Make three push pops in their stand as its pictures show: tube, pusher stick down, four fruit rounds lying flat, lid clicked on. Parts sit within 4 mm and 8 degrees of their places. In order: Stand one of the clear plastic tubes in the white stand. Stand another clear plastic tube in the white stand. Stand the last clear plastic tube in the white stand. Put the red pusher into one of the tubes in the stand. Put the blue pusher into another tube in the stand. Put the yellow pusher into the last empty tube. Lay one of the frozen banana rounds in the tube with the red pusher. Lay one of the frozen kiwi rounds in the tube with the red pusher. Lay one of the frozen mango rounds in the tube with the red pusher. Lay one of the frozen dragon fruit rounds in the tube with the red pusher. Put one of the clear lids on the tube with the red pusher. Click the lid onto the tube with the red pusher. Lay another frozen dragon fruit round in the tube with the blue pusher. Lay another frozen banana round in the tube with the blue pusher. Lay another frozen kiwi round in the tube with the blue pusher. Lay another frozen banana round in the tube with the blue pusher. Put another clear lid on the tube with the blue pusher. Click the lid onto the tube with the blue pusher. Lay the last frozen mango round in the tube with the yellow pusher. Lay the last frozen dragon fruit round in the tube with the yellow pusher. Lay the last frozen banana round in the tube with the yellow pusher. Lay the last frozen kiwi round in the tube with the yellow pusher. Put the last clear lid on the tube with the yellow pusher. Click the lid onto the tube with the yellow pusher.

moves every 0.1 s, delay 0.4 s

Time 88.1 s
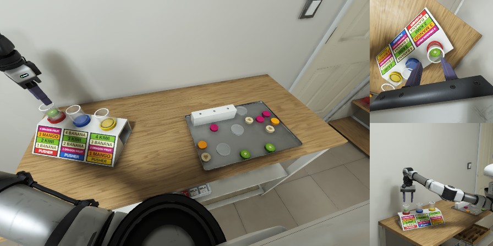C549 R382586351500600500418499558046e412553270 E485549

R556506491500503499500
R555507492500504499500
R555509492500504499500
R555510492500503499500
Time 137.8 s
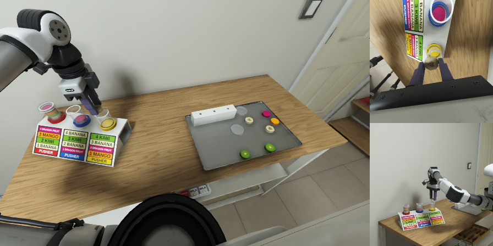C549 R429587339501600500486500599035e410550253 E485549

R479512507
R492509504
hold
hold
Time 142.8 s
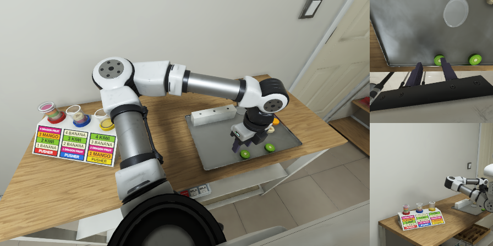C549 R554617316499600500591501541046e464552327 E485549

hold
R500505500500500500497
R500509500
R500511500
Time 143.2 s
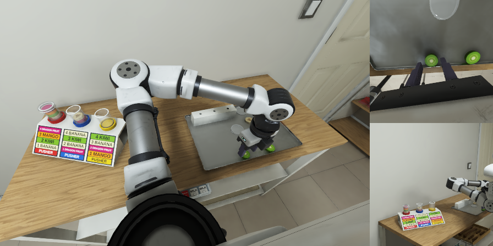C549 R559622315500600500592500539046e469554329 E485549

R500510500500500500497
R500506500
R500502500500500500497
hold
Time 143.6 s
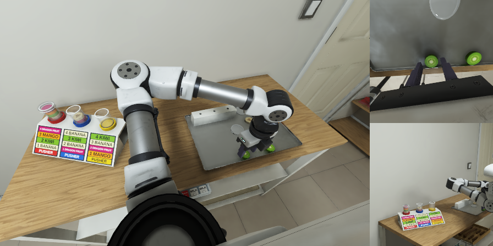C549 R559624315500600500592500539043e469555329 E485549

R500500500500500500497
hold
R500500500500500500497
hold
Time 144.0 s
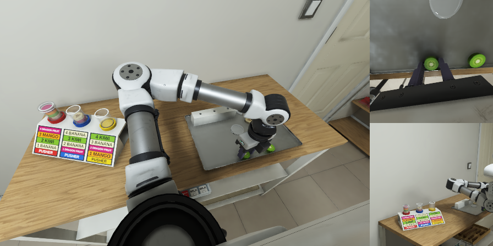C549 R559626315500600500592500539037e469556330 E485549

hold
R500490500500500500497
R497478500
R485470503
R471468505
R459471507
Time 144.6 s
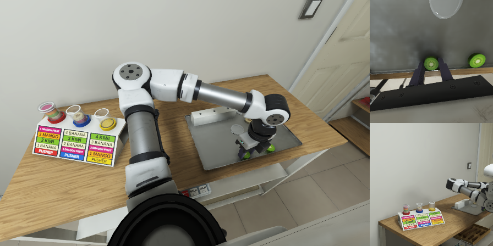C549 R559626315500600500592500539034e469556330 E485549

R452476508
R448481509500500501500
R447483509
R447484509
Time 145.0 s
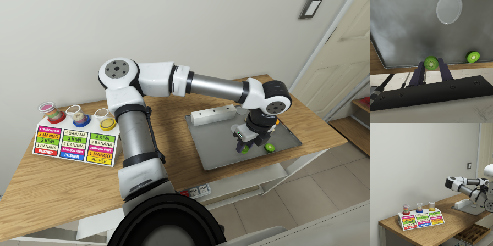C549 R553615316500600500592500539034e462552326 E485549

R446484509
R446485509
R446487510
R446487510e471502457
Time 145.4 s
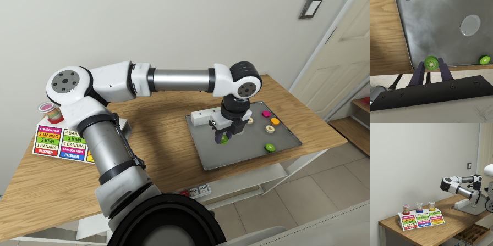C549 R532606320500600500592500539034e441552313 E485549

R446487510e475494453
R446488509e479494454
R446489509e484491455
R445489510e488493460
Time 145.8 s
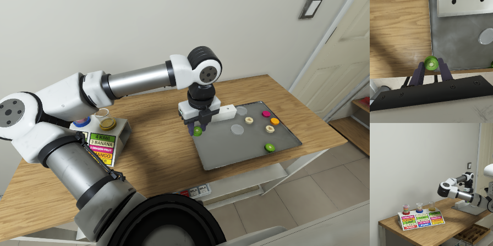C549 R510600325501600500592499538034e424556297 E485549

R445489510e492490462
R446490510e495489465
R446490509500500501500e496495473
R445490509e495504480
